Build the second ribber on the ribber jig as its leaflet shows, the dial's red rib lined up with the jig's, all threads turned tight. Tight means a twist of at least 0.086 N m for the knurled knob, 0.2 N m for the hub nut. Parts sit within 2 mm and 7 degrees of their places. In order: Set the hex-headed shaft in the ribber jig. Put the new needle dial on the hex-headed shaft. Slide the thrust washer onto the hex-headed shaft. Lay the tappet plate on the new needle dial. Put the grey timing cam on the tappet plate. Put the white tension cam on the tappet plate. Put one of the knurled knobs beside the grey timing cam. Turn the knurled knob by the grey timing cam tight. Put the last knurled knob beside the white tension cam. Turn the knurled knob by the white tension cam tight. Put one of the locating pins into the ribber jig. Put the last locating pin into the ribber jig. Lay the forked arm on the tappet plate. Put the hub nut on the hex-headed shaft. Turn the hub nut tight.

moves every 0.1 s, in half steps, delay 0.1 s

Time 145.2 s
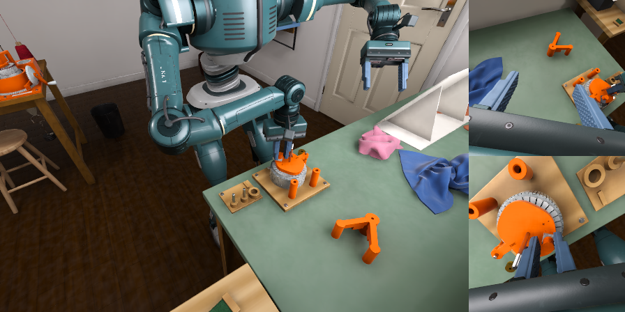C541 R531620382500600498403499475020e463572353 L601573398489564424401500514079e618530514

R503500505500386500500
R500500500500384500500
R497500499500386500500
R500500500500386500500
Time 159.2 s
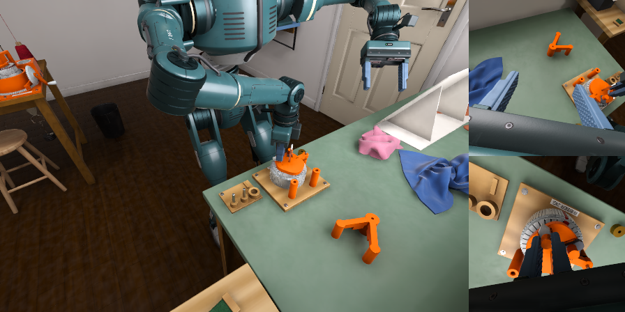C541 R532620383501600499536501593014e474540342 L601573398489564424401500514079e618530514

R500500500500576500500
R500500500500606500500
R500500500500612500500
R500500500500614500500
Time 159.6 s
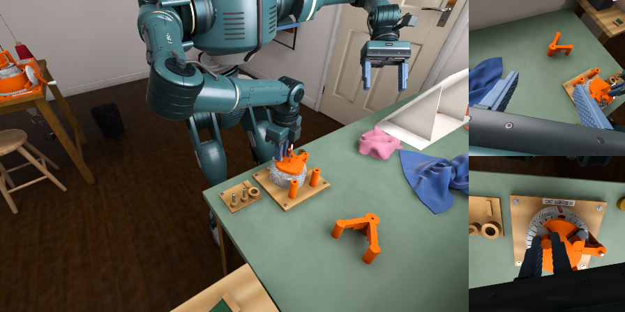C541 R532620383500600499575500566014e473543343 L601573398489564424401500514079e618530514

R502500499500614500500
R503500501500614500500
R503500501500616500500
R503500501499614498500
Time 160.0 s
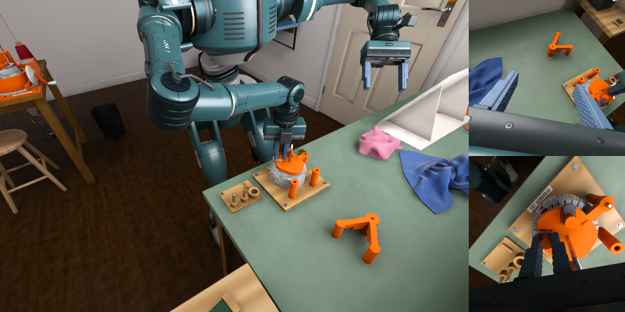C541 R531620382500600499599500487014e470549343 L601573398489564424401500514079e618530514

R504500500499614498500
R505500501501612497500
R505500501501614497500
R505500501501616497500
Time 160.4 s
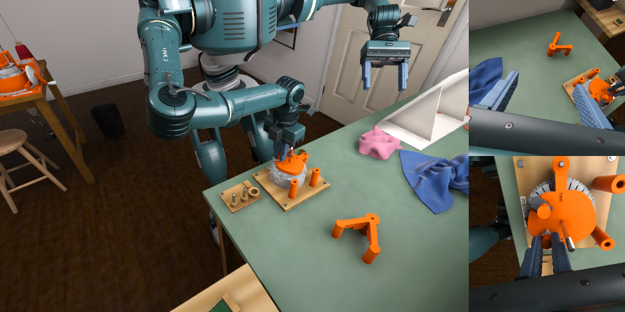C541 R531620382499600499555499417014e468556345 L601573398489564424401500514079e618530514

R505500501501614497500
R505500501501612497500e493526511
R505500501501614497500
R505500501499614498500
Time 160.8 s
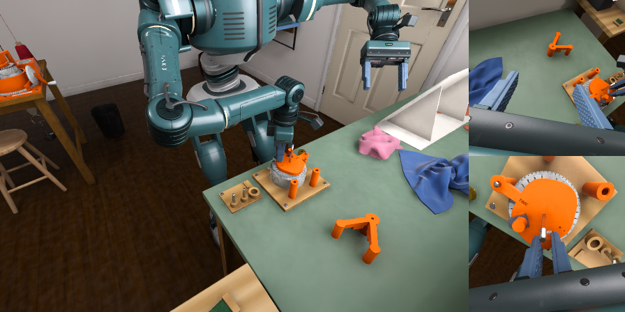C541 R531620382499600499472499404014e466562347 L601573398489564424401500514079e618530514

R505500501499616498500
R504500500501612497500
R504500500501614497500
R504500500501616497500
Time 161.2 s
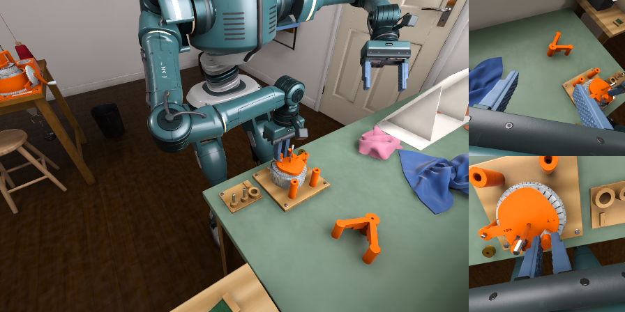C541 R531620383499600499410499457014e464569351 L601573398489564424401500514079e618530514

R504498500502614499500
R504498500502584499500
R504498500499540498500
hold
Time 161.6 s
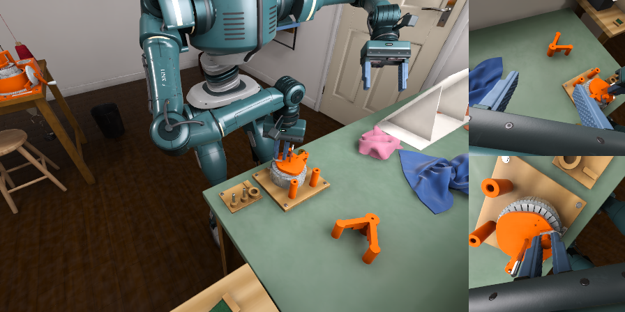C541 R531620383499600500405499533014e463576356 L601573398489564424401500514079e618530514

hold
R504498500499498498510
R504500500499498498508
hold
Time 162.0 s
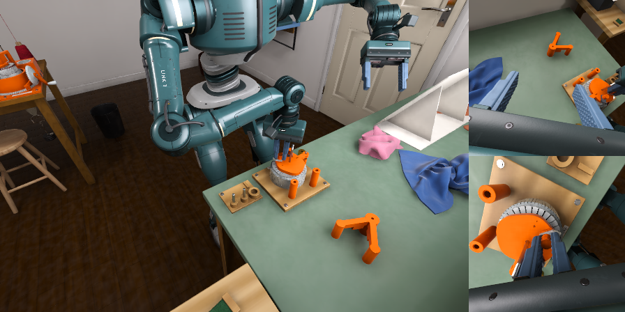C541 R531620383499600499407500537015e463577356 L601573398489564424401500514079e618530514

R500500500
hold
R500500500500470500500
R500500500500424500500
